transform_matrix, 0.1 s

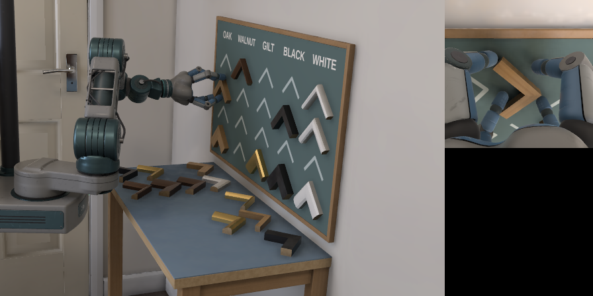R 555 397 283, 96 29 0, 21 -68 71, 94, tips 0 -56 157, 39 0 155, 0 58 157, -39 0 155. Base. Camera 406 -1627 641, 9 96 -27, 100 -7 5
matrix: -0.209 0.205 0.956 0.555 0.677 -0.676 0.293 0.397 0.706 0.708 0.003 0.283; gripper: 0.094; thumb: 0.000 -0.056 0.157; index: 0.039 0.000 0.155; middle: 0.000 0.058 0.157; ring: -0.039 0.000 0.155
base: 0.000 0.000 0.000

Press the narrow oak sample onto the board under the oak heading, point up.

matrix: -0.165 0.249 0.954 0.530 0.696 -0.656 0.292 0.390 0.699 0.712 -0.065 0.273; gripper: 0.107; thumb: 0.000 -0.062 0.157; index: 0.057 0.000 0.157; middle: 0.000 0.062 0.157; ring: -0.058 0.000 0.157
